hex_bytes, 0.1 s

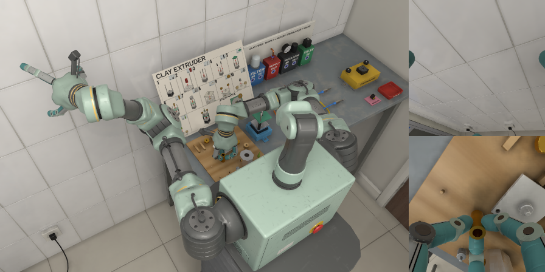R 90 1192 852, 0 100 0, 73 0 68, 11, tips 0 -14 146, 12 7 146, -12 6 146. L -395 694 727, -69 35 63, 68 2 74, 142, tips 0 82 147, 71 -41 147, -71 -41 147. Base. Camera 1236, 1 78 62, 100 -1 0

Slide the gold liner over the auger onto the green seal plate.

8018007E4800800800FFF800800800800800800800800800800800800800800800000800800800800800800800800800800800800
